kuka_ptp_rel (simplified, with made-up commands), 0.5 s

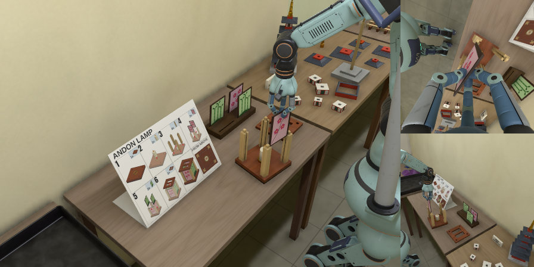R joints -20 1 122 -1 54 29, 319 124 287, -6 1 -100, 99 -15 -6, 0, tips 0 -9 147, 6 5 145, -5 5 145. Torso joints 278. Base. Camera -212 1126 1104, 52 -57 -63, -75 -66 -2

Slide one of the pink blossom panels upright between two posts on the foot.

PTP_REL {A1 0.35, A2 4.57, A3 3.30, A4 -0.10, A5 -7.87, A6 -0.16}
GRIP(4.0)
